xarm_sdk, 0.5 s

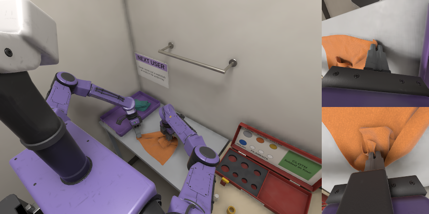R 511 86 834, 0 0 -100, 27 96 0, 4. L 430 259 821, -19 -37 -91, 42 81 -42, 3. Base. Camera 34 -278 1638, 56 48 -68, 60 -80 -7
right.set_servo_cartesian([510.6, 86.5, 833.7, -179.9, -0.1, 164.6])
right.set_gripper_position(33)
left.set_servo_cartesian([429.7, 259.0, 820.9, -155.1, 0.0, 152.7])
left.set_gripper_position(26)
base.move(0.0, 0.0, 0.0)

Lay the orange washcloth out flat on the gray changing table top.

right.set_servo_cartesian([510.7, 87.1, 840.5, -179.8, -0.1, 165.1])
right.set_gripper_position(323)
left.set_servo_cartesian([431.8, 264.4, 822.3, -166.1, 0.0, 152.7])
left.set_gripper_position(237)
base.move(0.2, 0.0, 0.0)
